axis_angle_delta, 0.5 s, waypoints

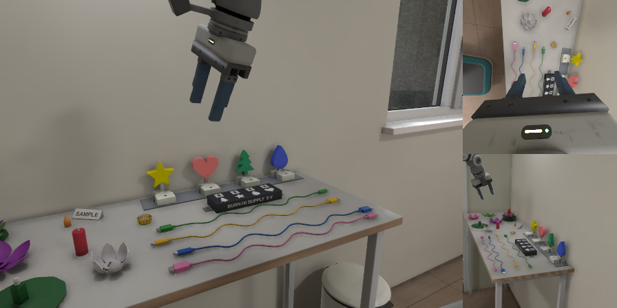R 458 326 301, 33 25 -91, 87 29 40, 60. Camera -40 432 339, 93 -28 -25, -29 -96 -2

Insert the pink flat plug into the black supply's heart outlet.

position: 2.8 1.5 -3.2; rotation: 0.40 0.46 -0.80 35.0
